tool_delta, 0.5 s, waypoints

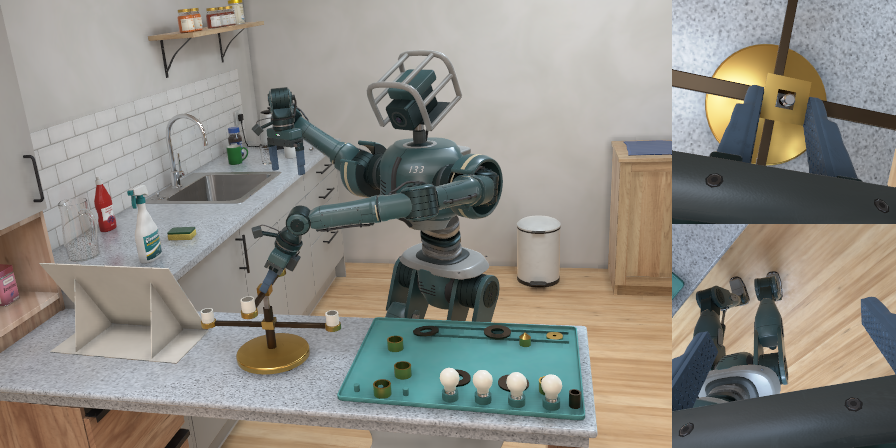R -186 483 2008, 0 100 0, -70 0 72, 110. L -243 706 1664, -51 85 13, 22 -2 98, 32. Base. Camera 920, -3 32 95, 100 9 0

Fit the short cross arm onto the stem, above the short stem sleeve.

R500500500 L483499528500500500489
